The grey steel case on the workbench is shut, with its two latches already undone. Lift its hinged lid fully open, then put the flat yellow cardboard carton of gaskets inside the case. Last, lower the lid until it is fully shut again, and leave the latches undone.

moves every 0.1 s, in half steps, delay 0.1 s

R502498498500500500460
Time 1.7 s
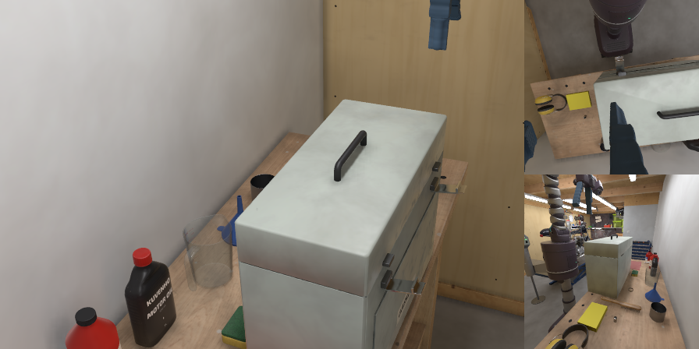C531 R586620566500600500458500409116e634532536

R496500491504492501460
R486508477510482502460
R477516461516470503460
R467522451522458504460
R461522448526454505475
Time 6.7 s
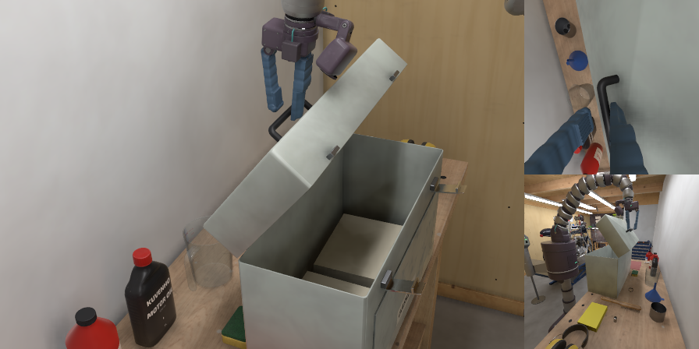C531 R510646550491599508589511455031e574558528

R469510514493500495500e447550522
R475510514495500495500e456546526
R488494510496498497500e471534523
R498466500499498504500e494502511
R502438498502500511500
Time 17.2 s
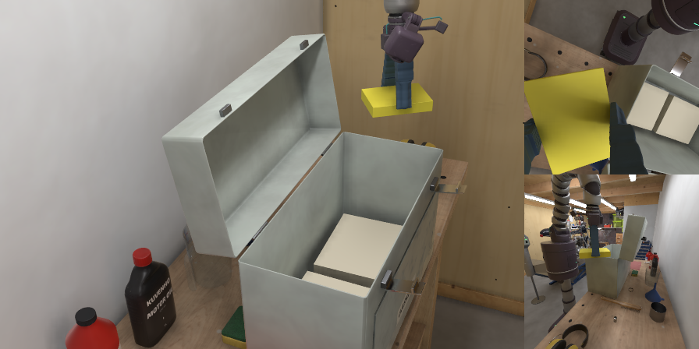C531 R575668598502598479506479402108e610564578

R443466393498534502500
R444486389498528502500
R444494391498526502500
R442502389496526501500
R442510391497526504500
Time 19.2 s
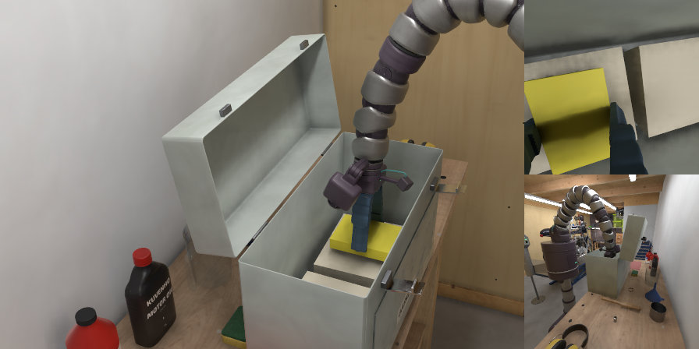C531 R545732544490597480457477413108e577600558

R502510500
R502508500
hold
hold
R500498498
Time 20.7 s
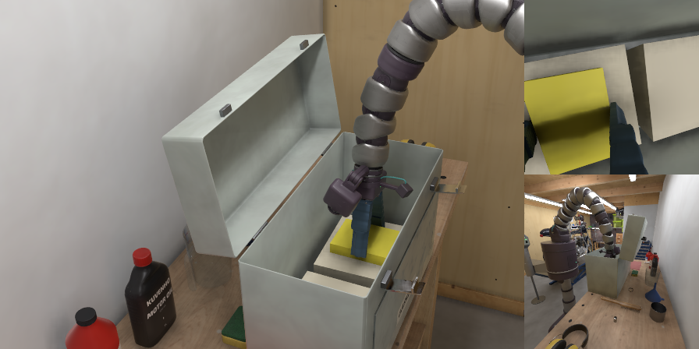C531 R545735544490597480456478413116e576604558

hold
R502470498
R501442496e509450483
R501414496504492501500
R500394500506484501500
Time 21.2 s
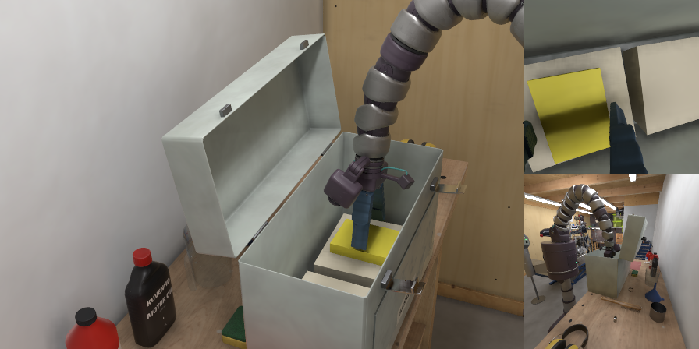C531 R545724543490598481458479412116e578594555

R502378500508480502500
R502374502510478502500
R504374501508476502500
R500374500508476502500
R498372502510474500500
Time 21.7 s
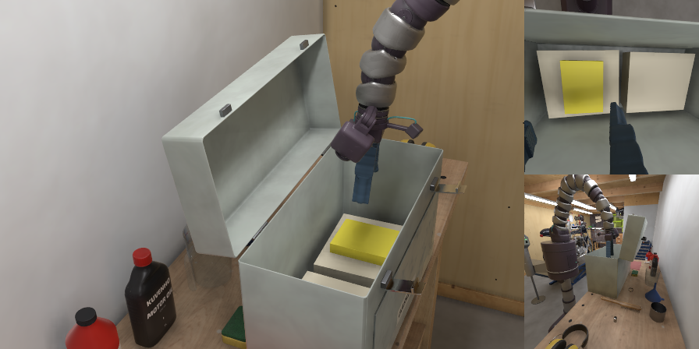C531 R546694544488599488475486404116e588572546

R494372501510474500500
R487372502512472502500e529434457
R486376499512470500500
R476374497514466501500
R470378496516464503500
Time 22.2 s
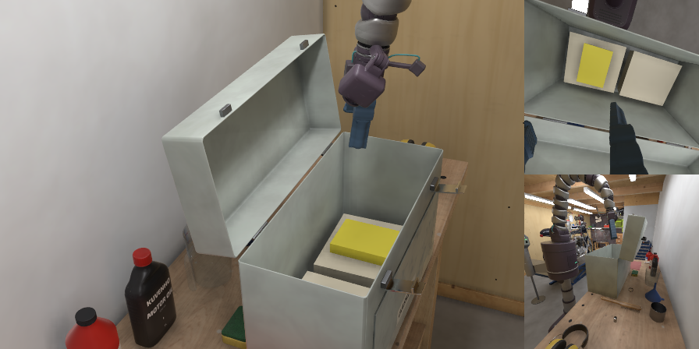C531 R542659544487599498502498400116e599552533

R466380497516464503500
R462380497518462503500
R451386503519460506500
R439392509519458506500
R423412518521456506500
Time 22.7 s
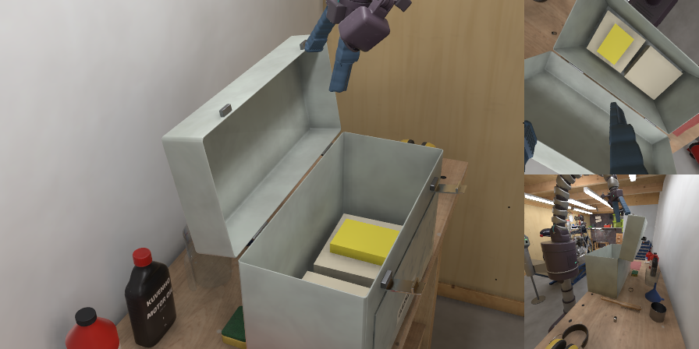C531 R531627545481598509537515409116e602540524

R409432527523454507500
R397456535523456508500
R388478543521458508500
R389496548520462510500
R393508547520464510500
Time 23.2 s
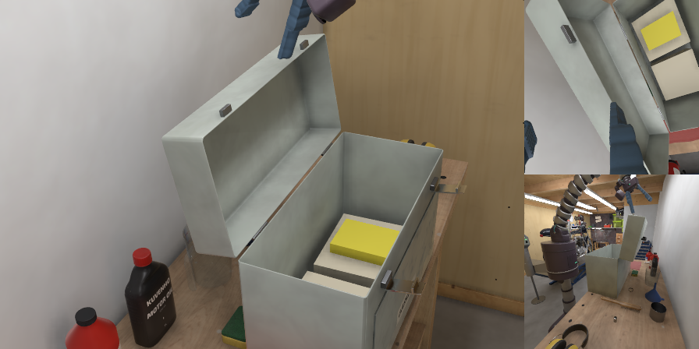C531 R503614554471594516569532436116e583546524

R410514542517470509500
R419520537515476509500
R432528534513482509500e458552529
R450544525509488508500e477530524
R470556519
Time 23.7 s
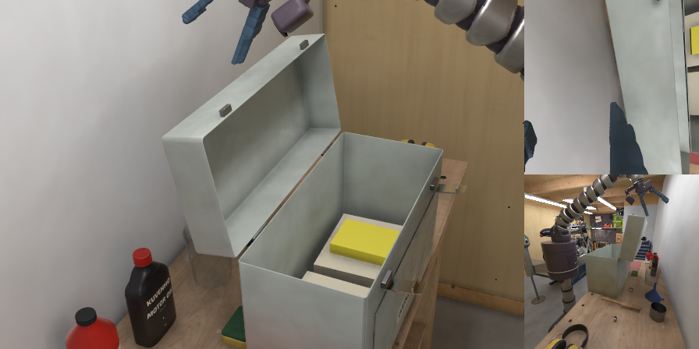C531 R480620564463591520580542458116e563565531

R482550509501498504500
R491540506
R495520505
hold
hold
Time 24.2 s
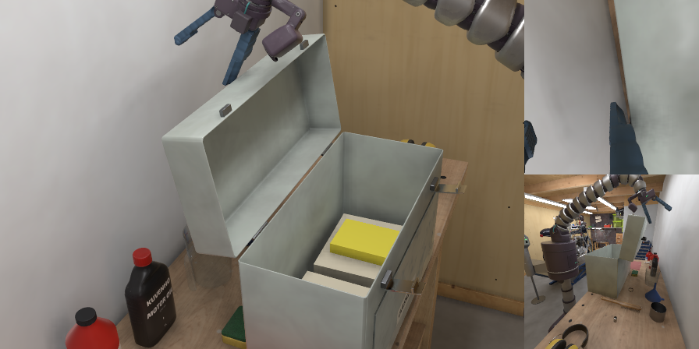C531 R476631566461590520580544460116e561569533

R502498500
hold
hold
hold
hold
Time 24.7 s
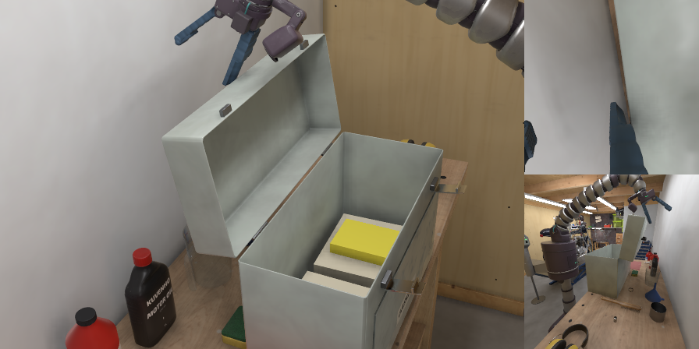C531 R476631566461590520580544460116e562569533

R518496493498500498460
R536492484497500493460
R549482477494500491460
R563478469493500484460
R574480465491500482460
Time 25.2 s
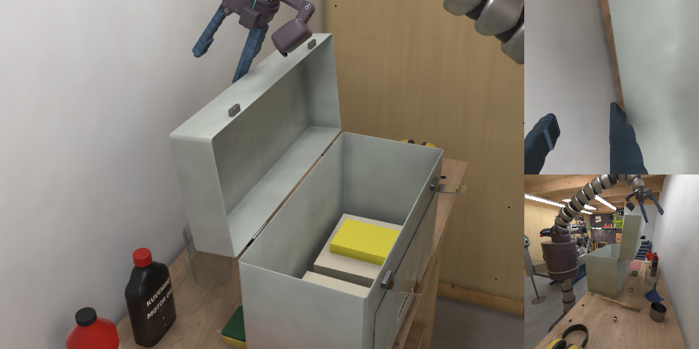C531 R485629562467593517583537458065e565563531

R581484461490500480465
R585492459488500477500
R581502461488500475500
R570516467488500475500
R550526475490500478500
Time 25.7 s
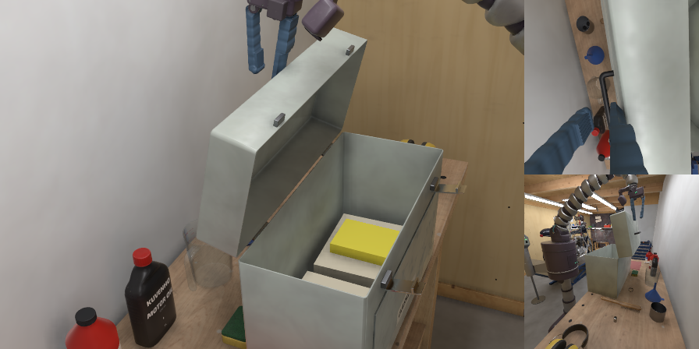C531 R505628552486599507588516456030e570558530

R525542488493500484500
R504554499495500493500
R493560507
R488560510498500498500
R490554508501500496500
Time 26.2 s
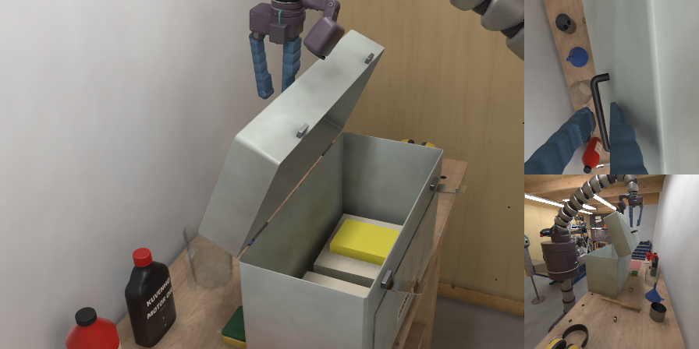C531 R506641551493600503589508455030e567563532

R495540503
R513516494507502503500
R527494489512502511500
R540484481514500513500
R543482480514500513500
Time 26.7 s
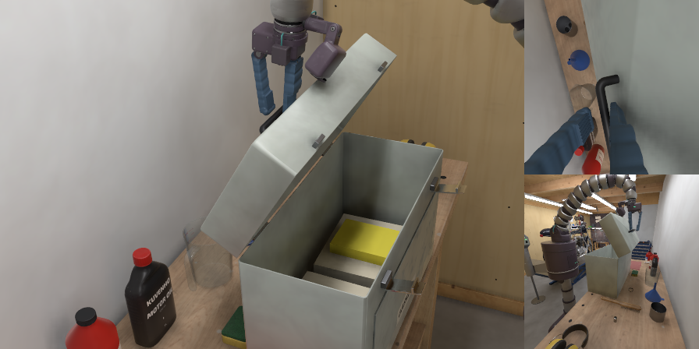C531 R509648550489599511588515456030e573559526

R542486482514502511500
R544488482516502511500e562464453
R549492477520502514500e566468443
R552496471520504514500e567478427
R558502473522506514500e565490409
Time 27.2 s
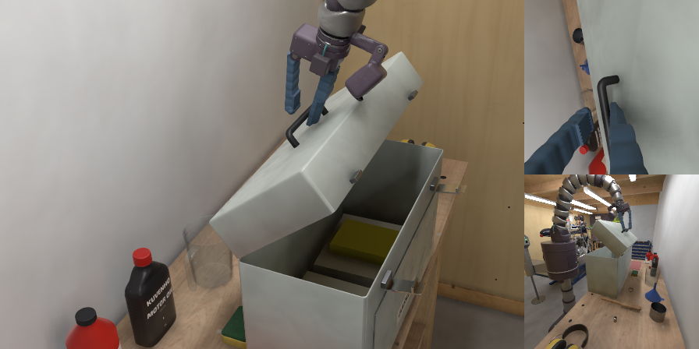C531 R522647544474592529583536458030e593549509

R558506473521506516500
R556512472521506516500
R550514475520506514500
R539514479516506511500
R530510483514504511500
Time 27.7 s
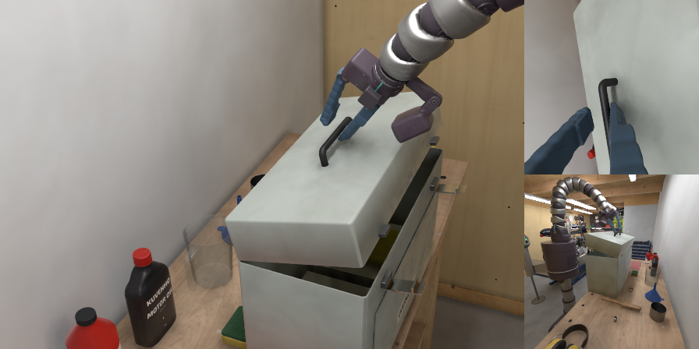C531 R536653537461579548572558463030e610555481

R519506487512502511500
R516504491511504508500
R507498493509502506500
R505498495506502503500
R503496496504500503500
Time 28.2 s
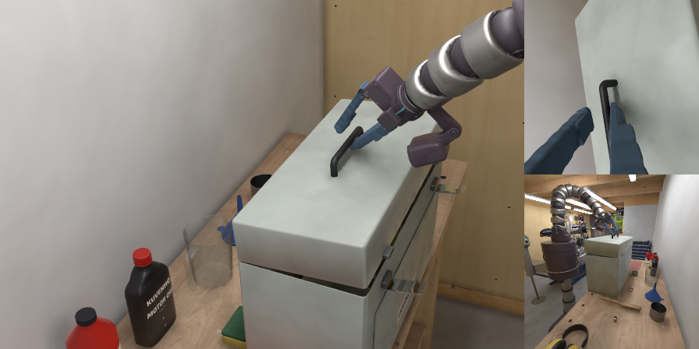C531 R540656536456571555566567466030e615564469

R500494498504500503500
R500494498504500503500
R500494498
R500494498502498502500
R500494498504498503500
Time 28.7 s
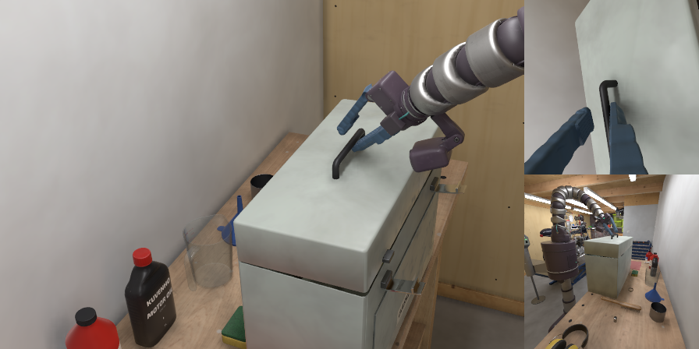C531 R541657535455569556564569467030e616566466

R500496498504500503500
R500496498504500503500
hold
R500496498504500503500
hold
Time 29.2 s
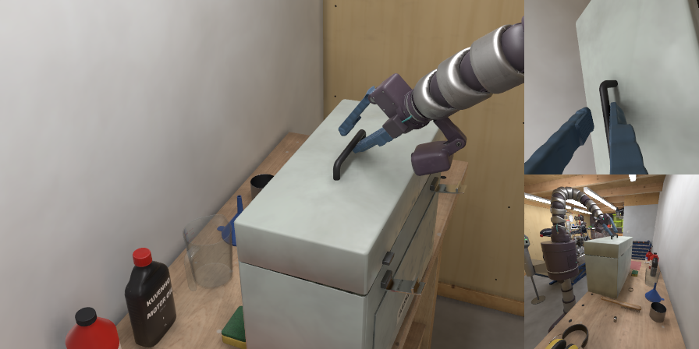C531 R542657535454567558563571468030e617569463

R500496498
R503496496504498503500
R503498496503498505500
R503498496
R502498498502500500500
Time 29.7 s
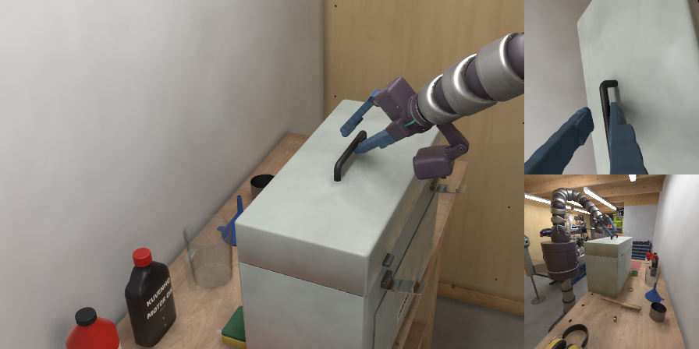C531 R542658535452565559561573469030e618571461

hold
hold
hold
hold
R504498501
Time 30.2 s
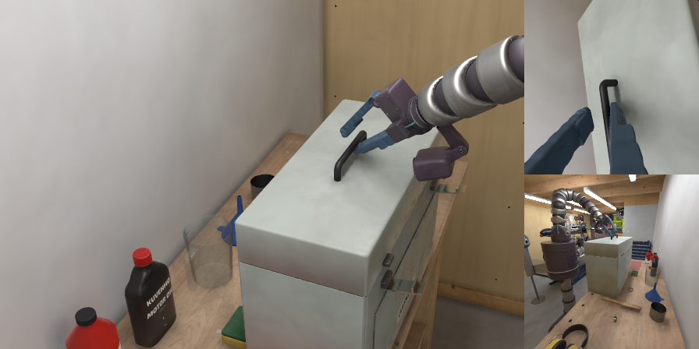C531 R542658534452565559561573470030e619572460

hold
hold
R517482485495500493540
R532462470491500484540
R539440465488502475540
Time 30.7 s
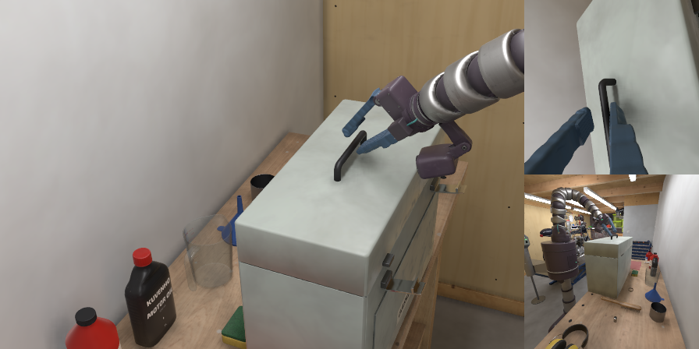C531 R545654530455569557565569468030e622565463

R542424471487502471540
R539406475487500473540
R538402483488502475540
R532416490490502480540e513444539
R525438495493502484540e505464525
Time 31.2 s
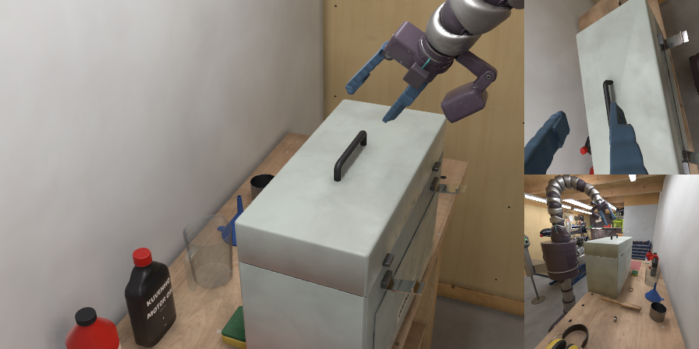C531 R555631524473584547579548461086e630542478

R515466497498502489531
hold
hold
R504498501
R504496501
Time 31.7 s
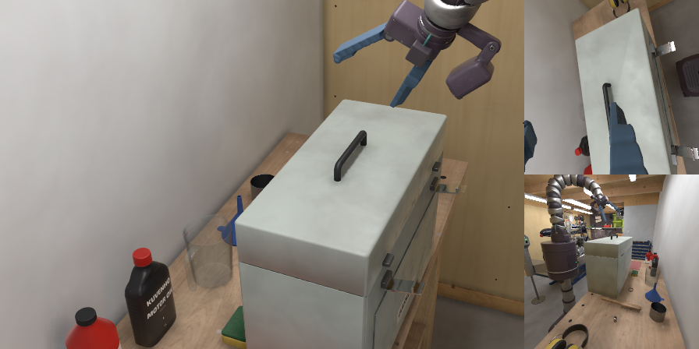C531 R557627523477586546580544460116e629540480

hold
hold
hold
hold
hold
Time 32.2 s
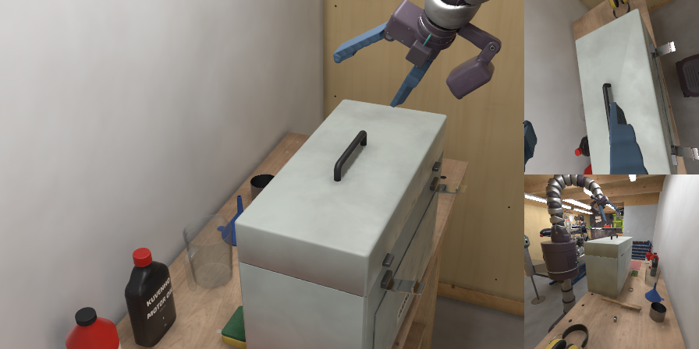C531 R557627523477585546580544460116e629540479

hold
hold
hold
hold
hold
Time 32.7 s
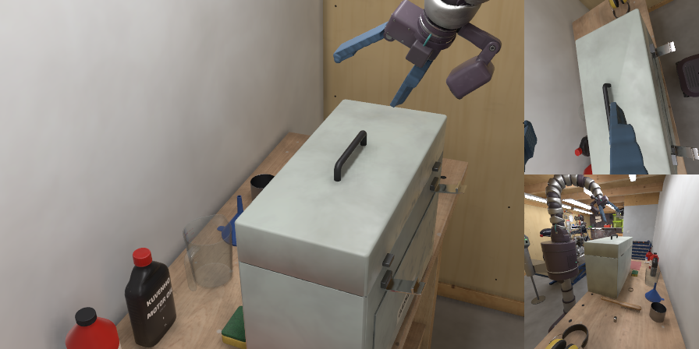C531 R557627523477585546580544460116e629540479

hold
hold
hold
hold
hold
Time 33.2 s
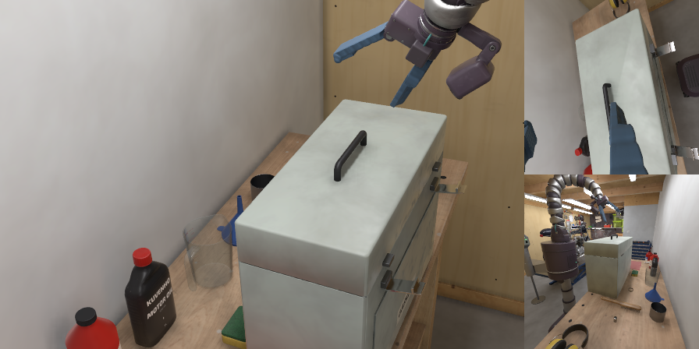C531 R557627523477585546580544460116e629540479

done
